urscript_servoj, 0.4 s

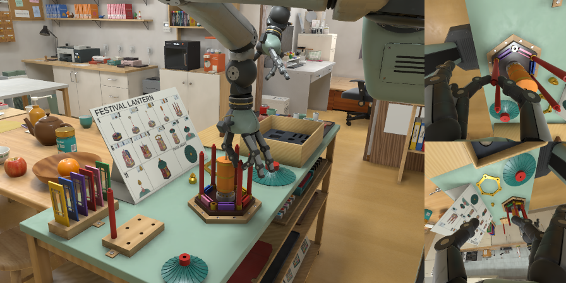R joints 124 76 -124 97 -70 32 -50, 503 -395 1126, 11 48 -87, -97 24 1, 59, tips 0 -39 145, 23 102 130, 0 37 146, -23 102 129. L joints 96 11 -114 112 -68 0 -3, 391 22 960, -4 2 -100, 98 -21 -5, 7, tips 0 12 143, 23 -77 145, 0 -13 146, -23 -79 145. Torso joints 845. Base. Camera 78 792 1310, 43 -84 -33, -89 -46 1
servoj([2.1634, 1.3190, -2.1603, 1.6942, -1.2245, 0.5630, -0.8768]) # right
rq_move(136) # right
set_thumb([0.000, -0.039, 0.145]) # right
set_index([0.023, 0.102, 0.130]) # right
set_middle([0.000, 0.037, 0.146]) # right
set_ring([-0.023, 0.102, 0.129]) # right
servoj([1.6705, 0.1974, -1.9819, 1.9538, -1.1870, -0.0081, -0.0593]) # left
rq_move(241) # left
set_thumb([0.000, 0.012, 0.143]) # left
set_index([0.023, -0.077, 0.145]) # left
set_middle([0.000, -0.013, 0.146]) # left
set_ring([-0.023, -0.079, 0.145]) # left
set_torso([0.845])
set_base([0.000, 0.000, 0.0000])

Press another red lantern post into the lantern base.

servoj([2.1670, 1.3236, -2.1591, 1.6995, -1.2275, 0.5610, -0.8763]) # right
set_ring([-0.023, 0.102, 0.130]) # right
servoj([1.6767, 0.1989, -1.9749, 1.9627, -1.1942, -0.0011, -0.0514]) # left
rq_move(255) # left
set_thumb([0.000, -0.013, 0.129]) # left
set_middle([0.000, 0.026, 0.120]) # left
set_base([0.000, 0.000, -0.0006])
